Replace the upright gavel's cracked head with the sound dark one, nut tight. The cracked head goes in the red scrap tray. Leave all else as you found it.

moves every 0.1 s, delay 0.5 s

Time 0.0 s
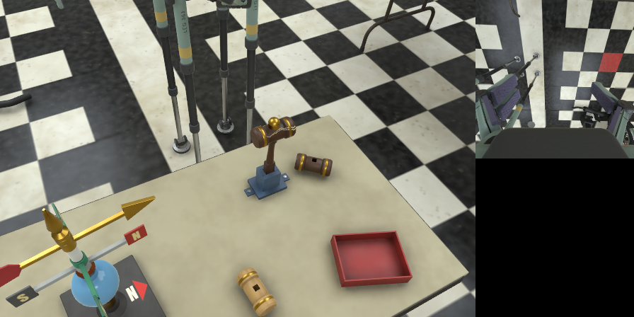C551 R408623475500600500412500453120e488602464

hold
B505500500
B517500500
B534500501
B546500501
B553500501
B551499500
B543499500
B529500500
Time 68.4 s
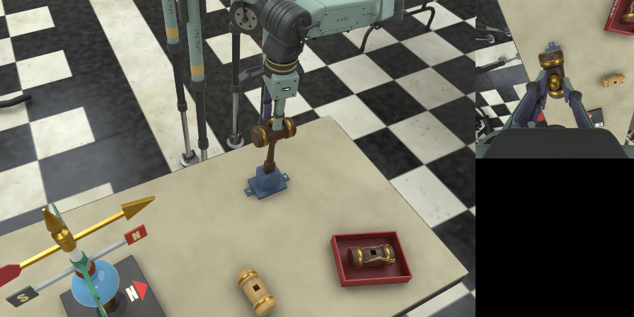C551 R519657413500600500514500401026e582620473

R500502500500555499500e499497501
R500502500500554499500e499502498
R500502500500555499500e500500500
R501502500500553500500e500503498
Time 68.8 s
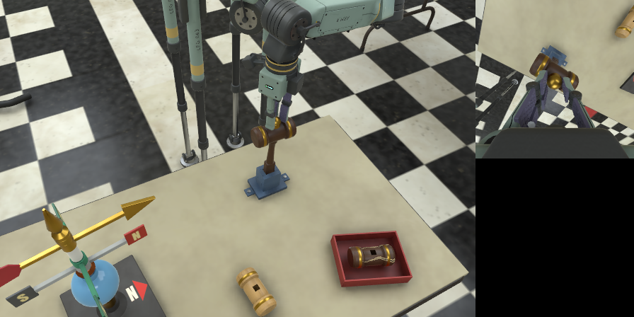C551 R519657413500600500439500421026e583620473

R501502500500543500500
R500501500500531499500
R500501500500518499500
hold
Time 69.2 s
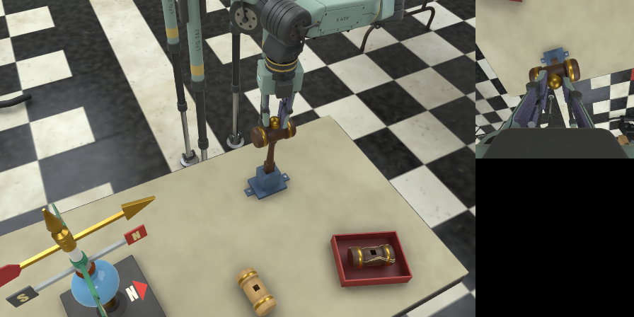C551 R519657413500600500400500491026e583620472

hold
R500501499500492500511
R500501499500482500500
R500500500500467499500
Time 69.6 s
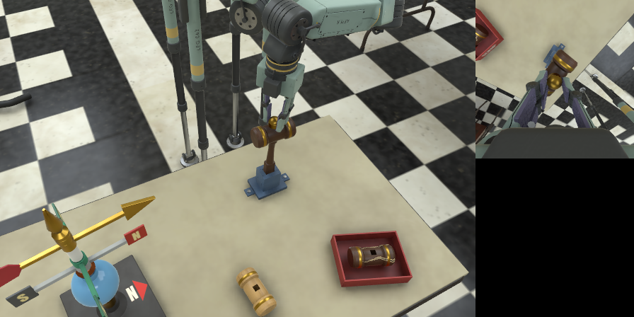C551 R519657413500600500414500552026e583623471

R500499500500455500500
R500499500500448500500e497476513
R500500500500447500500
R500500500500448500500e497485508
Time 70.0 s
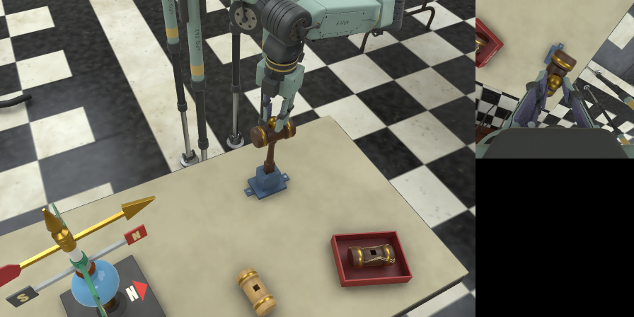C551 R519657413500600500415500553027e583623471

R500500500500448501500e499493504
R500500500500446500500e501501500
R500500500500446500500
R500500500500448500500e500500501
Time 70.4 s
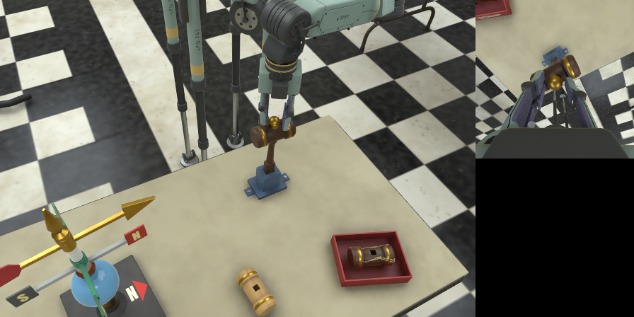C551 R519657413500600500400500495037e582616474

R500500500500447500500e500501500
R500500500500448500500e501502499
R500500500500447500500e501502499
R500500500500446500500e500500500
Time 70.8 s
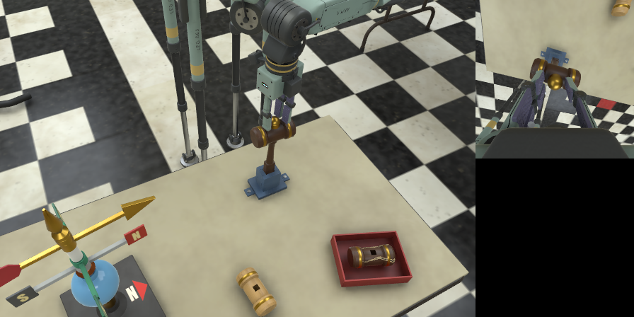C551 R519657413500600500433500426037e581612476

R500501500500447500500e501502500
R500500500500447500500e500500500
R500500500500447500500e500500500
R500500500500447500500e501503499
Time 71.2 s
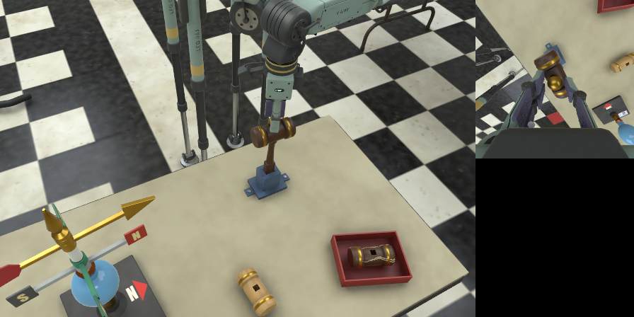C551 R519657413500600500504500400037e581611477

R500500500500447500500e500500500
R500500500500448500500e499498501
R500500500500446500500e499496502
R500500500500448500500e500501499
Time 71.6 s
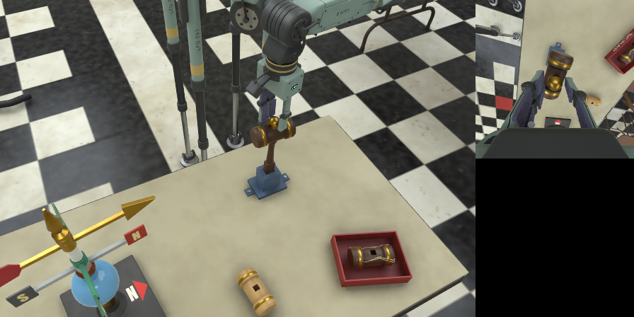C551 R519657413500600500574500433037e581612477

R500500500500448500500e500501499
R500500500500447500500e500502499
R500500500500447500500e500502499
R500500500500447500500e500499500
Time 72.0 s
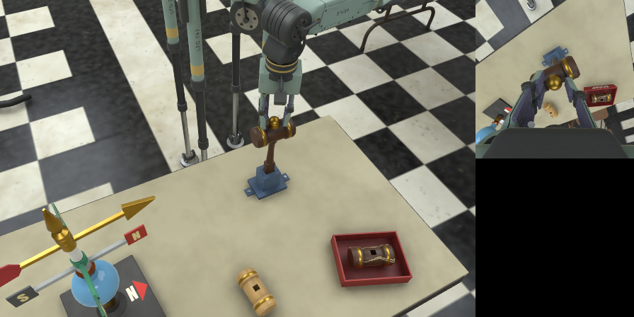C551 R519657413500600500600500505037e581611477

R500500500500448500463e499495502
R500500500500459500500
R500500500500470500500e497491504
R500500500500483500500
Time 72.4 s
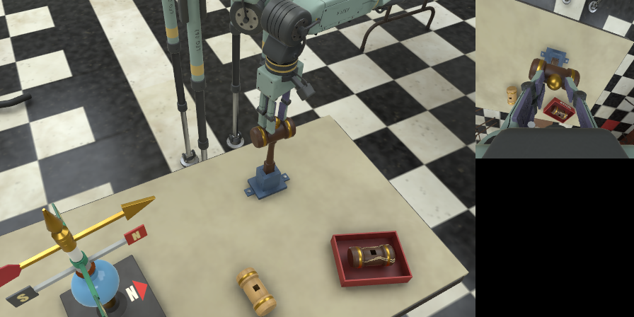C551 R519657413500600500567500574037e581612477

R500500500
hold
hold
hold
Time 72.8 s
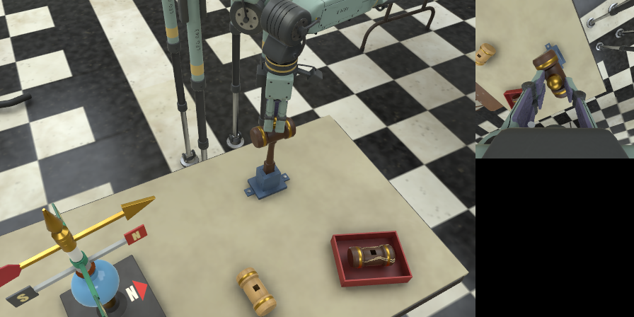C551 R519657413500600500502500600033e580610478

hold
R500500500500512500500
R500500500500526500500
R500500500500539500500
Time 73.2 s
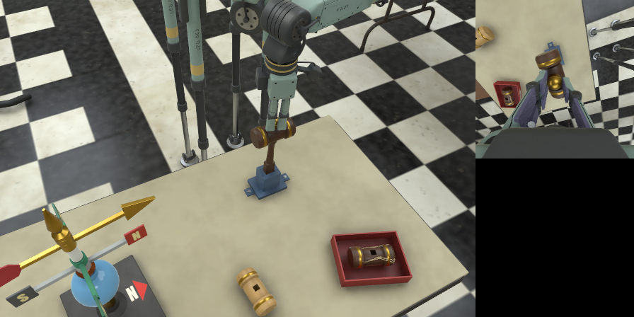C551 R519657413500600500487500599026e580608478

R500500500500547500500
R500500500500552500500e504525487
R500500500500552500500
R500500500500552500500e501508496
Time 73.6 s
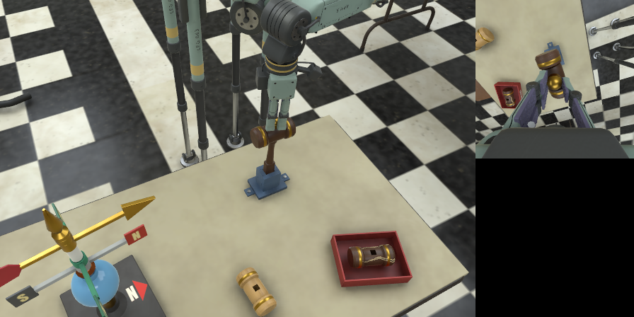C551 R519657413500600500493500600025e580609478

R500500500500552500500e500501499
R500500500500553500500e500498501
R500500500500553500500e500501499
R500500500500552500500e500500500
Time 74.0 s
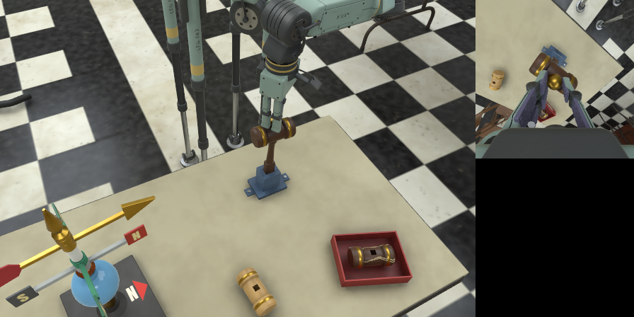C551 R519657413500600500555500583025e582617474

R500500500500553500500e499497501
R500500500500552500500e499499500
R500500501500552500500e500500500
R500500501500552500500e500501499
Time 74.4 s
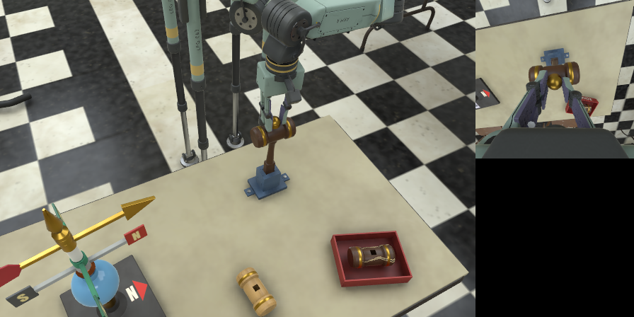C551 R519657413500600500598500521025e583620472

R500500500500552500500e499499499
R500500500500553500500e499501498
R500500500500552500500e499500499
R500499500500552500500e499501498
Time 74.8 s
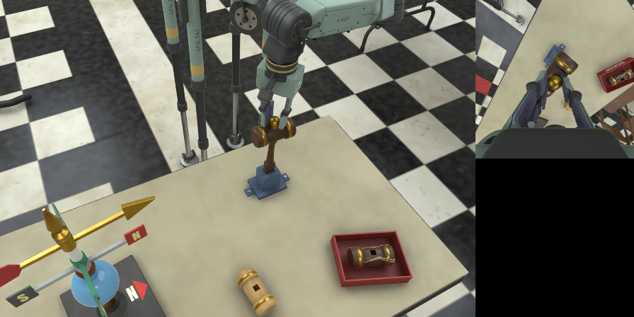C551 R519657413500600500584500446025e582620473

R500499500500551499500e499496501
R500499500500553499500e499500498
R500499500500552500500e500498501
R500499500500552500500e500501499
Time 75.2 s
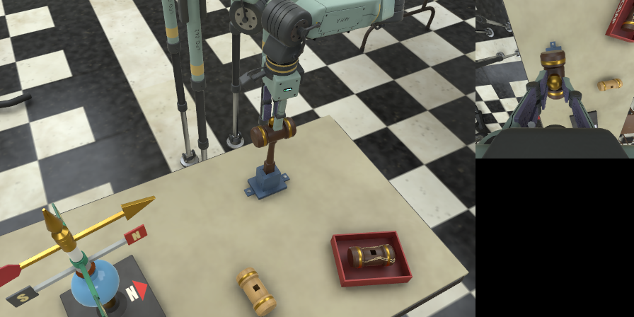C551 R519657413500600500523500403025e583620473

R500499500500552500500e500498501
R500499500500553500500e500502499
R500499500500552500500e500499501
R500499500500552500500e500503498
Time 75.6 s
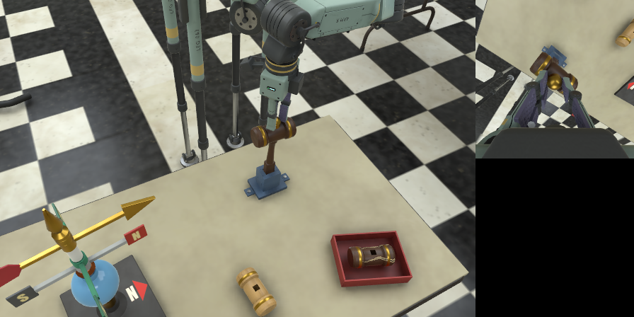C551 R519657413500600500448500415025e583620472

R500499500500551500500
R500499500500541500500e500503498
R500500500500529500500e499493503
R500499501500516500500
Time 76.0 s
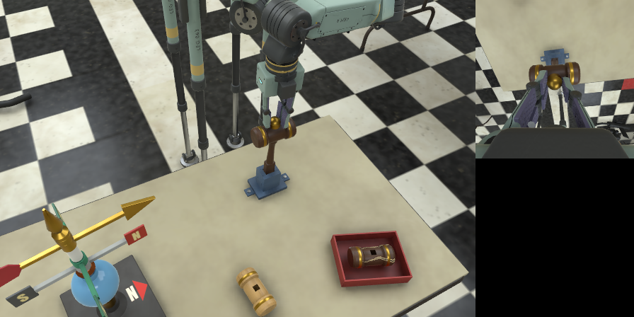C551 R519657413500600500403500476025e583620472

R500499501500506500500
hold
hold
hold
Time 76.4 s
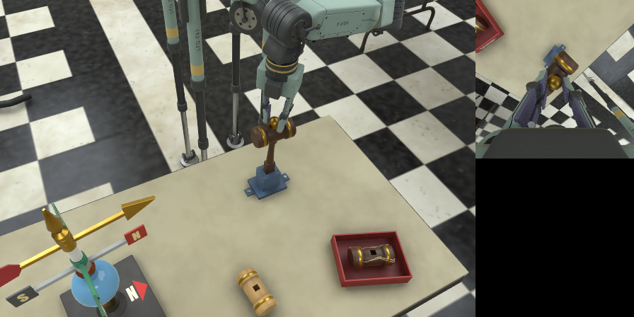C551 R519657412500600500411500545025e583622471

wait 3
R500499501500492500511
R500499501500482500500
R500499500500468500500
R500500499500455500500
R500501500500449500500e495475512
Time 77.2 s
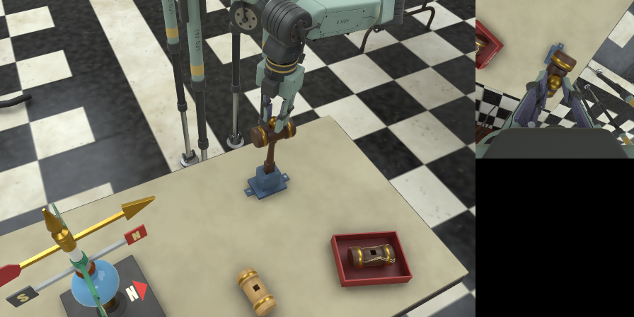C551 R519657413500600500418500557025e583621472

R500500500500446500500e496483508
R500499500500447500500e498493504
R500500500500447500500e500502499
R500500500500447500500e500501499
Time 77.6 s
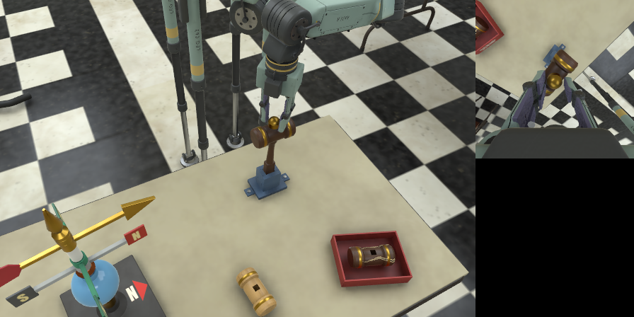C551 R519657413500600500406500534037e582618473

R500500500500448500500e501501500
R500500500500447500500e499497501
R500500500500448500500e500498501
R500500500500447500500e501501500
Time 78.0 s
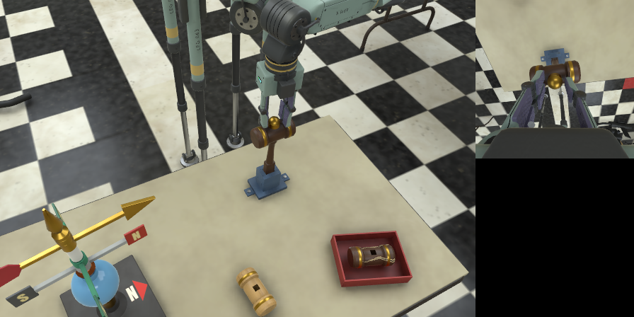C551 R519657413500600500409500458037e581612477

R500500500500448500500e500500501
R500501500500447500500e501502500
R500500500500447500500e501501500
R500500500500446500500e501501500
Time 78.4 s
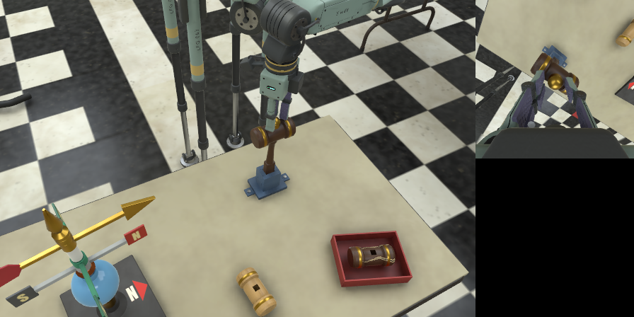C551 R519657413500600500465500406037e581611477

R500500500500447500500e500502499
R500500500500448500500e500500501
R500500500500447500500e500499501
R500500500500446500500e499496502
